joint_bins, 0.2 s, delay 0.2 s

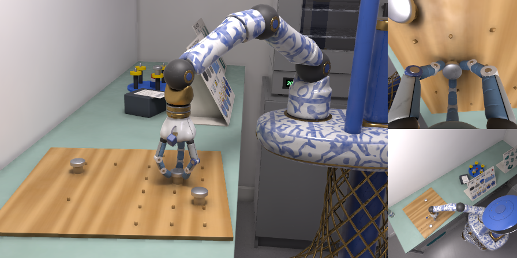R joints -54 56 -2 60 2 64 82, 430 482 42, 0 1 -100, 86 -51 0, 34, tips 0 -25 147, 22 12 146, -21 13 147. Torso joints 583. Base. Camera 260 1589 530, 11 -94 -32, -99 -13 2

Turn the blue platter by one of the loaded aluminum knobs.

131 118 128 134 128 131 125 35 128 128 128 128 128 128 128 128 128 128 128 128 128
